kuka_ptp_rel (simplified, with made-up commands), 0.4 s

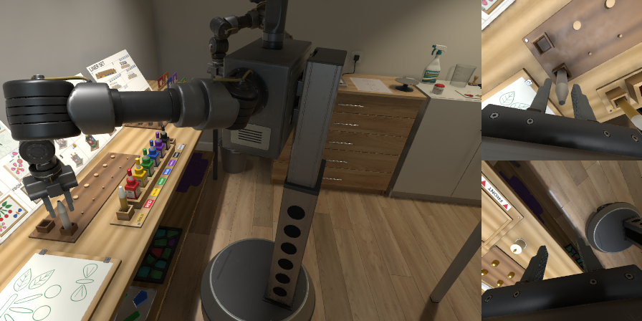R joints 129 63 -132 120 -76 11 -117, 416 -443 174, 0 0 -100, -98 18 0, 50. L joints 108 56 -127 97 -67 7 98, 493 469 87, 0 0 -100, -51 -86 0, 35. Torso joints 728. Base. Camera -164 882 668, 26 -80 -54, -94 -34 5

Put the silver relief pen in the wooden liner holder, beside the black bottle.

R: PTP_REL {A1 -0.37, A2 -0.10, A3 -0.07, A4 -0.07, A5 0.29, A6 -0.27, A7 0.04}
L: PTP_REL {A1 -2.77, A2 0.52, A3 2.60, A4 -0.89, A5 -0.37, A6 -1.14, A7 -0.94}
L: GRIP(9.0)
SET_torso({t1 2.3})
